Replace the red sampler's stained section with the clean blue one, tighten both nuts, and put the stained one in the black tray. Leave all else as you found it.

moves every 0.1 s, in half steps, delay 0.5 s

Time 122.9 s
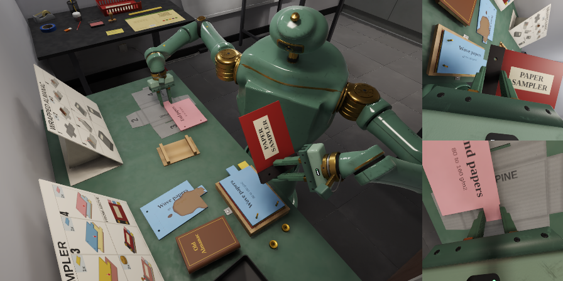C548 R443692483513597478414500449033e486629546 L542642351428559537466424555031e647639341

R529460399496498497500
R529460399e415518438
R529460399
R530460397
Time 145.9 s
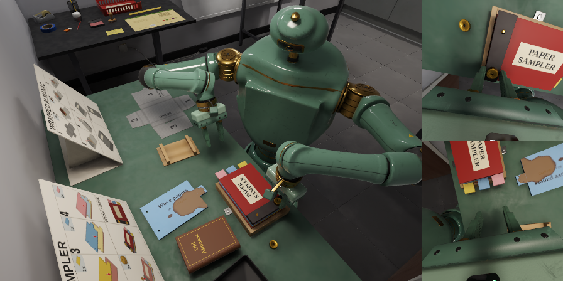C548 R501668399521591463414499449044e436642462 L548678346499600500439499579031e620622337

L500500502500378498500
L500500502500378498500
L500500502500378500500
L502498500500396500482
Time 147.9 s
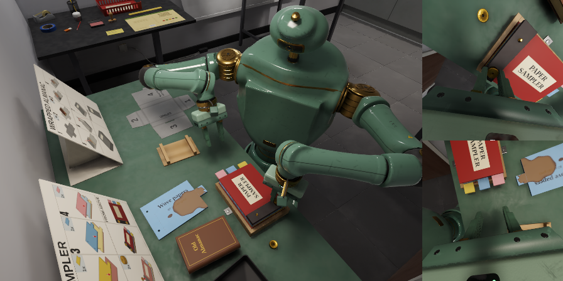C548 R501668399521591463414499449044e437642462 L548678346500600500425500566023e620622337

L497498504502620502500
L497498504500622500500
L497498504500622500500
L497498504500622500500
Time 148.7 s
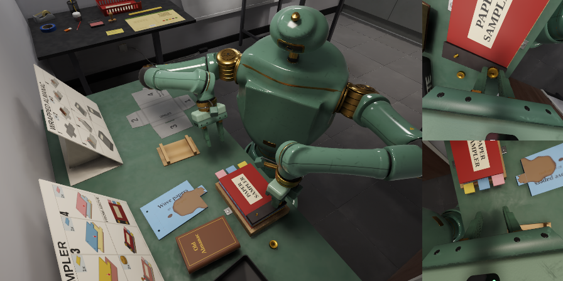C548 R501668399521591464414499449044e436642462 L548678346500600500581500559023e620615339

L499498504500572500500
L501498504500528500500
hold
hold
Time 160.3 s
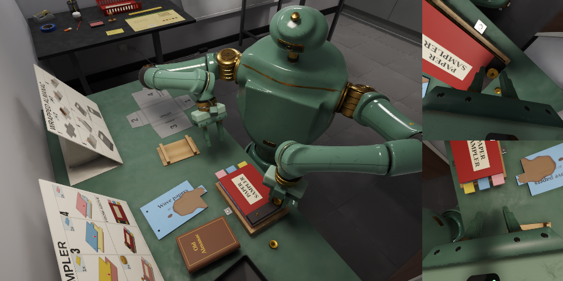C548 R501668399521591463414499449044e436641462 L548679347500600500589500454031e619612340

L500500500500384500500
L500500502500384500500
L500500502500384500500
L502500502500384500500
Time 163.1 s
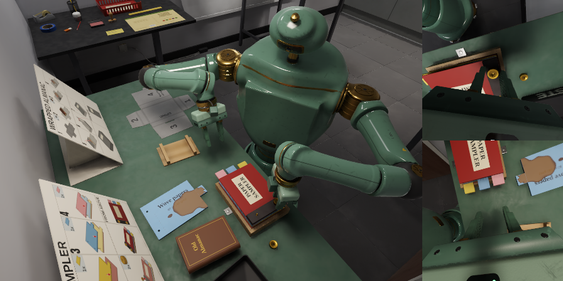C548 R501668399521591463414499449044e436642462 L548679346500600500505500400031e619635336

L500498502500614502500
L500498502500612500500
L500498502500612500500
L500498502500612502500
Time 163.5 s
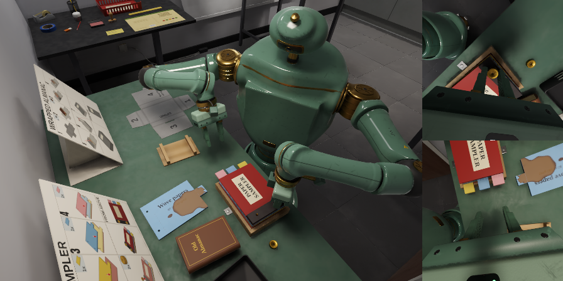C548 R501668399521591464414499449044e436642462 L548679346500600500463500407024e619631336

L500498502500614500500
L500498502500612500500
L500498502502614500500
L500498502502612500500
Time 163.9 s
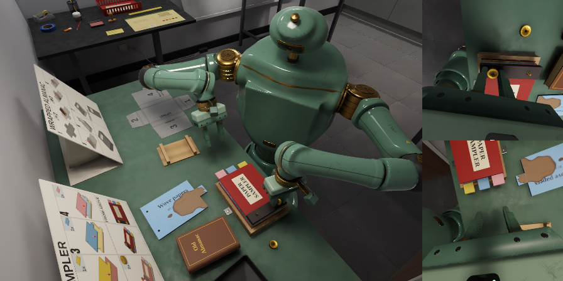C548 R501668399521591464414499449044e436642462 L548679346500600500403500475024e620627337

L500498502500612502500
L498498502500612502500
L498498502502610502500
L498498502502592500500
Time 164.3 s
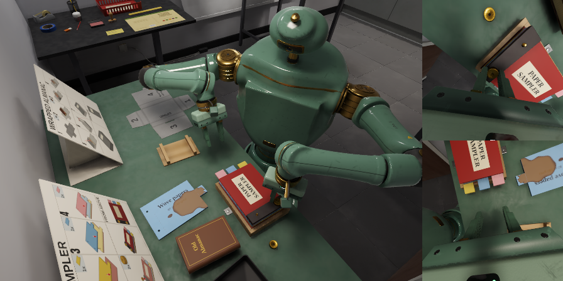C548 R501668399521591464414499449044e436642462 L548679346500600500411500546024e620622337

L500498502500570500500
L500498502500562500500
L500498502500560500500
L500498502500560500500
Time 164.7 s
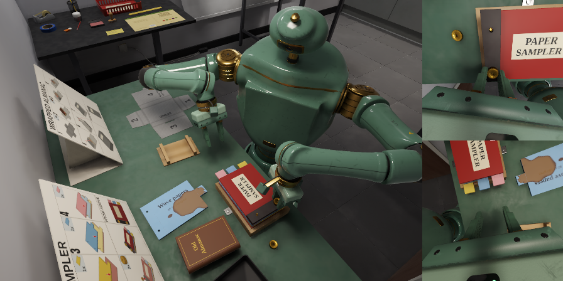C548 R501668399521591464414499449044e436642462 L548679346500600500483500599024e620619338

L500498502500558500500
L500498502502560500500
L500498502502558500500
L500498502500544500500
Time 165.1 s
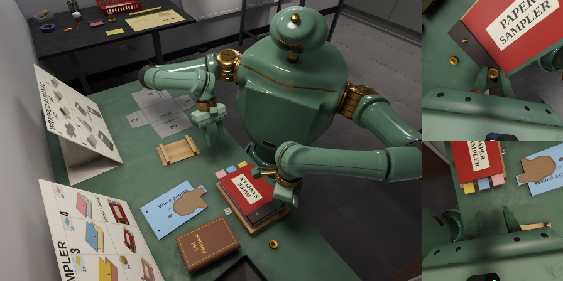C548 R501668399521591464414499449044e436642462 L548679346500600500540500591024e620617338

L500498502500528500500
L500498502500522500500
L500498502500498500500
hold
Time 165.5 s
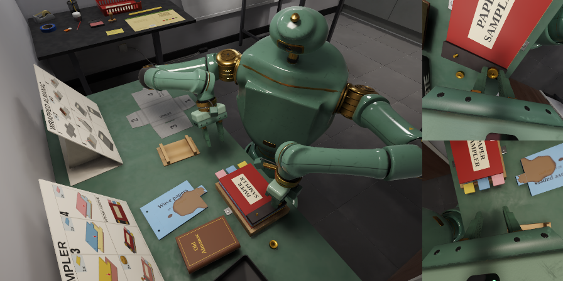C548 R501668399521591464414499449044e436642462 L548679346500600500575500566024e619615339

hold
hold
hold
L500498500500520500500
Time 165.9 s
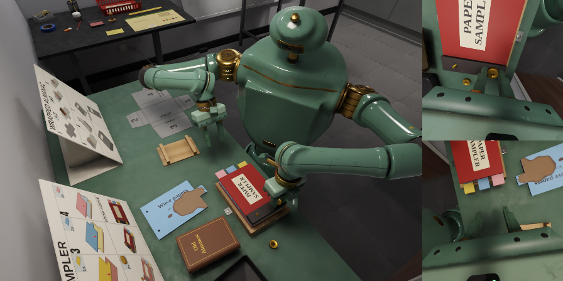C548 R501668399521591464414499449044e436642462 L548679346500600500589500545024e619614339

L500498500500544500500
L500498502500556500500
L500498500500558500500
L500498500500556500500
L500498500500552500500
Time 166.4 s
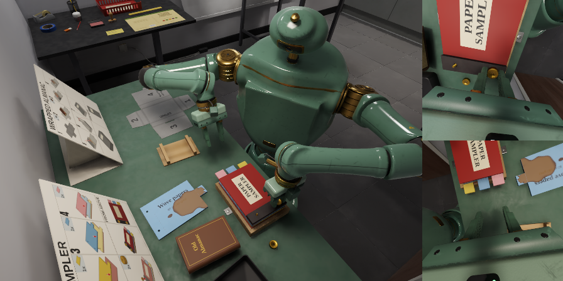C548 R501668399521591464414499449044e436642462 L548679346500600500588500548024e619615339

L500498500500534500500
L500498502500514500500
hold
hold
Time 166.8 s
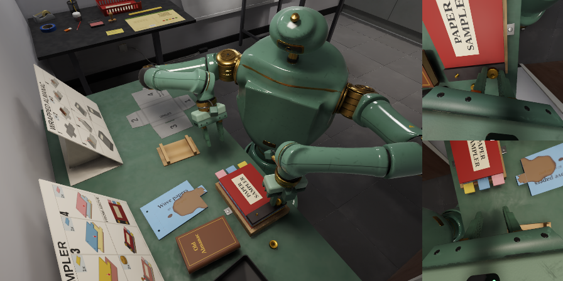C548 R501668399521591463414499449044e436642462 L548679346500600500598500520024e619614339

L500498502500502500515
hold
hold
L502500500
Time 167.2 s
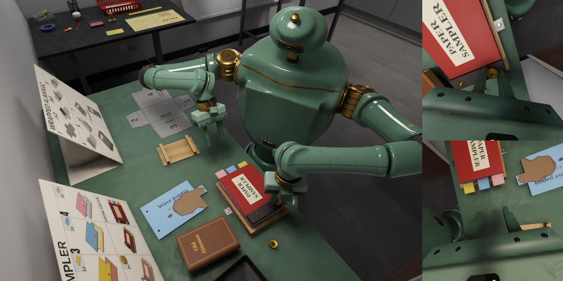C548 R501668399521591463414499449044e436642462 L548679346501600500600499490023e619613339

L502490498500490500500
L501470496500470500500
L498464484498446500500
L494476467498428500500
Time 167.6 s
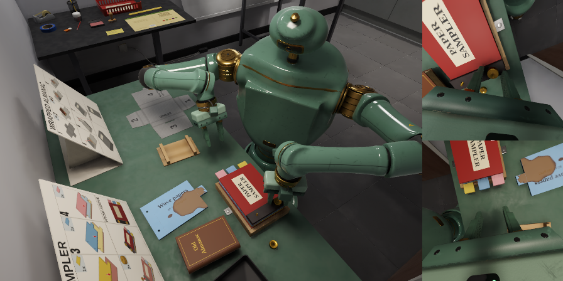C548 R501668399521591463414499449044e436642462 L548679346501600500599499490038e619613339

L492492453500418500500
L491498446500414500500
L491500446498414500500
L493498449498416502500
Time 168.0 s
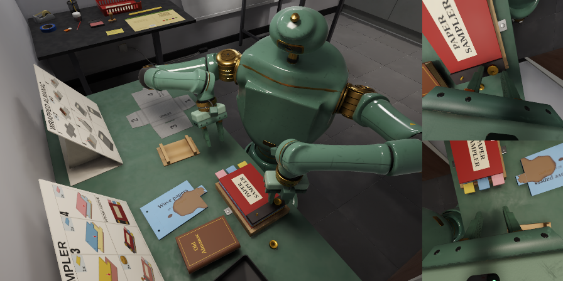C548 R501668399521591464414499449044e436642462 L548675346500600500600500504038e619612340

L493500449498416502500
L491502448498414500500
L492512455498414500500
L495526463498416500500
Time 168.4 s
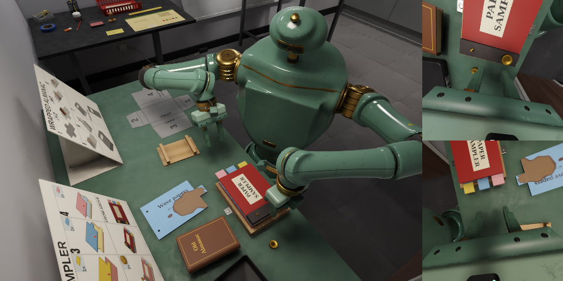C548 R501668399521591464414499449044e436642462 L546673335501600500580499561038e618612340

L497540475498416502500
L497550490498416502500
L500550500500416500500
L502546502500416500500
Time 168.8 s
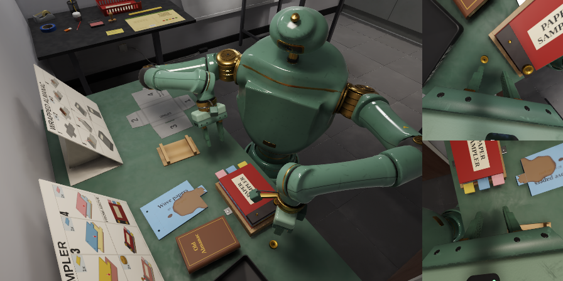C548 R501668399521591463414499449044e436642462 L544674324501600500528500596038e615614339

L502534500500414500500
L500514500498414500500
L500502502498422500500
L500498502500436500500
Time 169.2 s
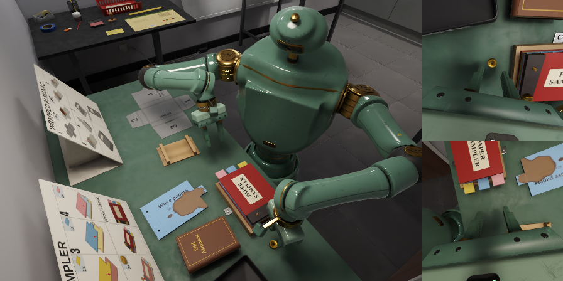C548 R501668399521591463414499449044e436642462 L543683320501600500467500594038e613621338

L502500502500456500500
hold
hold
L500498500500500500500
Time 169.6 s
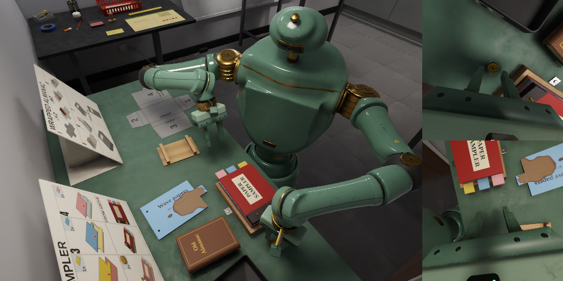C548 R501668399521591464414499449044e436642462 L543688320501600500418501557038e613627337

hold
hold
hold
hold
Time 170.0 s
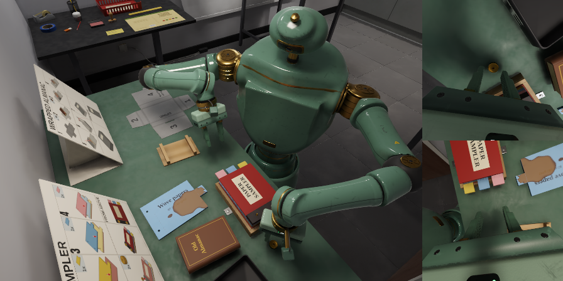C548 R501668399521591463414499449044e436642462 L543689320501600500406501534038e613628337

hold
L500512500500500502500
L498526500
L498526500
L500518500
L500508500
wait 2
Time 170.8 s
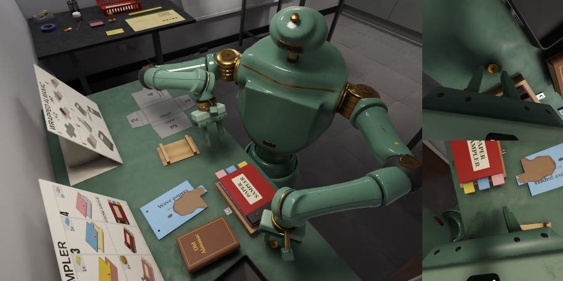C548 R501668399521591463414499449044e436642462 L543690320500600500406500534038e613628337

hold
L502500502498500500475
hold
L500498500
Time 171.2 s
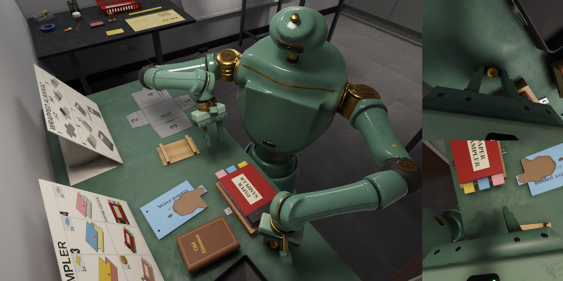C548 R501668399521591463414499449044e436642462 L543694320500600501406500534038e613631336

hold
hold
hold
L502478502
L500456502500496500500
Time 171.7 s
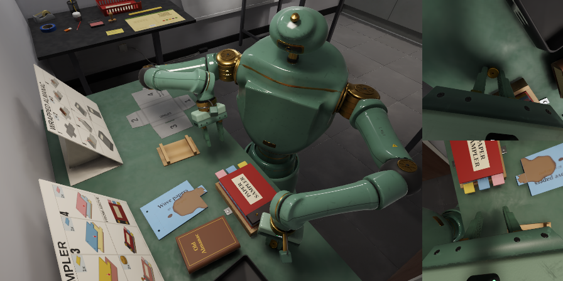C548 R501668399521591463414499449044e436642462 L543694320500600500406500534024e613631336

L500442500500478502500
L500440502502458500500
L499438504502436500500
L493442507500422500500
L483454520500416500500
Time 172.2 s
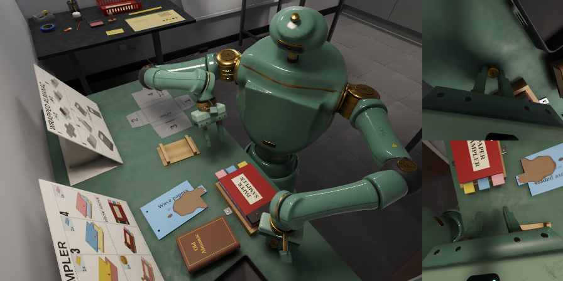C548 R501668399521591464414499449044e436642462 L543693320500600500406500534024e613630337

L472470533500414500500
L464484542500414500500
L462492545500414500500
L460496547500414500500
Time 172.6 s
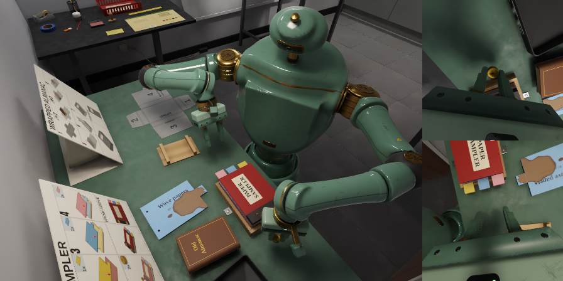C548 R501668399521591464414499449044e436642462 L542680320499600500400499505024e613624337

L462498545502414500500
L469502536502414500500
L476508527500416500500
L488506517500428500500
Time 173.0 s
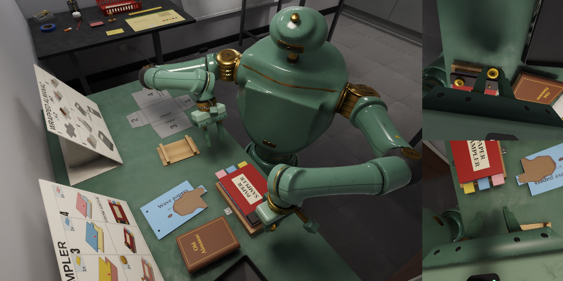C548 R501668399521591464414499449044e436642462 L537673326499600500416499445024e609623338

L497502508500444500500
L500498502500468500500
hold
L500498500
